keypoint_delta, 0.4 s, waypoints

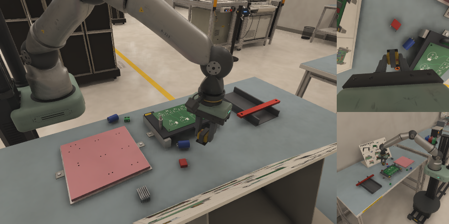R 118 390 454, 0 100 -1, -81 0 59, 31. Base. Camera 460, 1 56 83, 100 -2 0

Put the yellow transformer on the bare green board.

R499477579488500496511500503 B500500500
